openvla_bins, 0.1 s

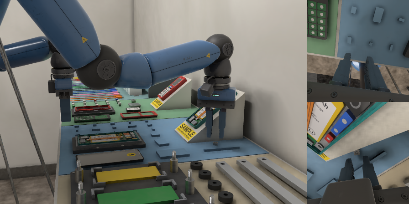R 167 82 907, 1 98 22, 96 5 -27, 22. L -272 44 1053, 1 98 22, 24 21 -95, 30. Base. Camera 314, 0 -98 -22

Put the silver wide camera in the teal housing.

128 130 129 128 127 128 59 128 128 128 128 128 128 81 128 128 128
